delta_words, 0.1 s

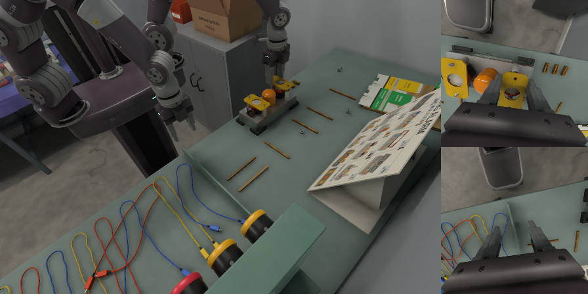R -184 477 492, 0 100 0, 78 0 62, 57. L 151 495 764, 0 100 0, 77 0 63, 51. Base. Camera 618, -10 75 65, 99 13 0

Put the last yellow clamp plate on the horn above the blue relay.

R right 0 tipaway 0 L down 6 tipaway 0 close 10 B500500500
